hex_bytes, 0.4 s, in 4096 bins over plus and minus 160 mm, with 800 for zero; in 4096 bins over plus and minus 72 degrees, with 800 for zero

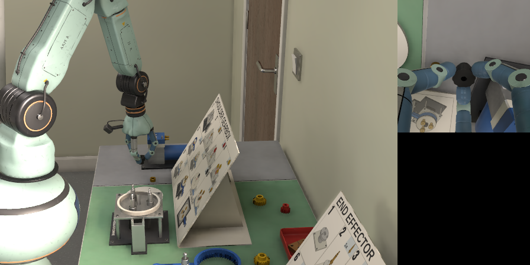R -180 811 1666, 5 100 5, 21 -6 97, 22, tips 0 -19 146, 17 10 146, -17 9 146. Base. Camera 878, 0 40 92, 100 0 0

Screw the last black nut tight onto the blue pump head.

7848C15D77AA78E335F408008277F37D97DD7E682E7DA7E2800800800
